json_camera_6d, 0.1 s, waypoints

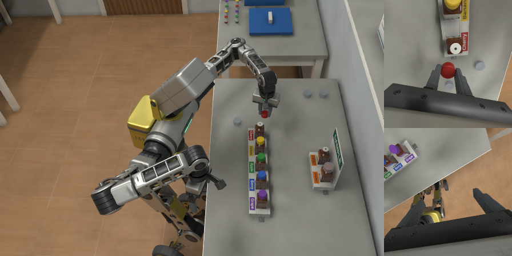R 29 222 1310, 8 64 76, -38 73 -58, 110. L 330 -69 1768, 8 64 77, -92 -26 31, 31. Base. Camera 1469, -8 -64 -76
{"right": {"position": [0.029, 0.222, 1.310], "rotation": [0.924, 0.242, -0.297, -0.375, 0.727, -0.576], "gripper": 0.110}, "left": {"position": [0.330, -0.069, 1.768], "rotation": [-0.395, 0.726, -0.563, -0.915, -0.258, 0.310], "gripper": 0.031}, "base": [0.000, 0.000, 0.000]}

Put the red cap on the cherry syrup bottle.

{"right": {"position": [0.029, 0.222, 1.310], "rotation": [0.924, 0.242, -0.297, -0.375, 0.727, -0.575], "gripper": 0.110}, "left": {"position": [0.308, -0.034, 1.729], "rotation": [-0.131, 0.768, -0.627, -0.988, -0.052, 0.142], "gripper": 0.021}, "base": [0.000, 0.000, 0.000]}
